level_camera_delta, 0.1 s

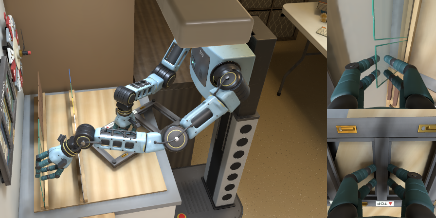R -93 1192 1198, 0 100 0, -71 0 -70, 19, tips 19 -17 131, 19 19 131, -19 19 131, -19 -17 131. L -364 1085 888, -72 68 -17, 66 74 16, 7, tips 19 12 131, 19 -11 130, -19 -10 130, -19 13 130. Base. Camera 1233, 4 65 76, 100 -6 0

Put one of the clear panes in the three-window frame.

R494499510501524500485t500528485i500461475m500461475r500538476 L499499500500500502493t500492497i500510496m500511495r500488495
